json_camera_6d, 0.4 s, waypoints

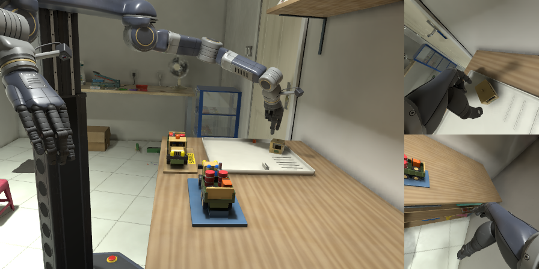R -280 23 546, -6 96 27, 80 21 -57, 96, tips 15 -12 123, 21 106 124, 4 106 125, -13 107 122, -28 104 102. L 300 -21 1218, -6 96 26, -45 21 -87, 45, tips 15 -6 124, 15 -88 125, 6 -44 74, -10 -40 66, -22 -39 59. Base. Camera 387, 6 -96 -27
{"right": {"position": [-0.280, 0.023, 0.546], "rotation": [0.602, -0.180, 0.778, 0.796, 0.209, -0.568], "gripper": 0.096, "thumb": [0.015, -0.012, 0.123], "index": [0.021, 0.106, 0.124], "middle": [0.004, 0.106, 0.125], "ring": [-0.013, 0.107, 0.122], "little": [-0.028, 0.104, 0.102]}, "left": {"position": [0.300, -0.021, 1.218], "rotation": [0.890, 0.171, -0.424, -0.453, 0.205, -0.868], "gripper": 0.045, "thumb": [0.015, -0.006, 0.124], "index": [0.015, -0.088, 0.125], "middle": [0.006, -0.044, 0.074], "ring": [-0.010, -0.040, 0.066], "little": [-0.022, -0.039, 0.059]}, "base": [0.000, 0.000, 0.000]}

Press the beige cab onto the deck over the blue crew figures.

{"right": {"position": [-0.280, 0.023, 0.546], "rotation": [0.602, -0.180, 0.778, 0.796, 0.209, -0.568], "gripper": 0.096, "thumb": [0.015, -0.012, 0.123], "index": [0.021, 0.106, 0.124], "middle": [0.004, 0.106, 0.125], "ring": [-0.013, 0.107, 0.122], "little": [-0.028, 0.104, 0.102]}, "left": {"position": [0.302, -0.005, 1.237], "rotation": [0.907, 0.160, -0.389, -0.417, 0.220, -0.882], "gripper": 0.045, "thumb": [0.015, -0.006, 0.124], "index": [0.015, -0.087, 0.126], "middle": [0.006, -0.044, 0.075], "ring": [-0.010, -0.040, 0.066], "little": [-0.021, -0.039, 0.059]}, "base": [0.000, 0.000, 0.000]}
